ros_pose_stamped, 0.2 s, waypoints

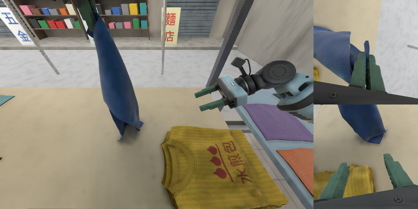R 490 -162 1022, 1 87 -50, 100 -1 1, 59. L 516 149 1247, 49 17 -85, 87 -12 48, 3. Base. Head 0 45. Camera 204 0 1290, 71 0 -71, 0 -100 0
right_pose: {position: {x: 0.4899, y: -0.1618, z: 1.0222}, orientation: {x: -0.614, y: -0.611, z: -0.356, w: 0.350}}
right_gripper: {position: 0.0595}
left_pose: {position: {x: 0.5155, y: 0.1493, z: 1.2474}, orientation: {x: 0.705, y: 0.655, z: 0.249, w: 0.109}}
left_gripper: {position: 0.0035}
base: {forward: 0.0000, left: 0.0000, turn_left: 0.000}
head: {pan: 0.000, tilt: 0.785}

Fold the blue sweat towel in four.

left_pose: {position: {x: 0.5155, y: 0.1493, z: 1.2475}, orientation: {x: 0.705, y: 0.656, z: 0.249, w: 0.110}}
left_gripper: {position: 0.0053}
base: {forward: 0.0000, left: -0.0001, turn_left: 0.000}
head: {pan: 0.000, tilt: 0.786}
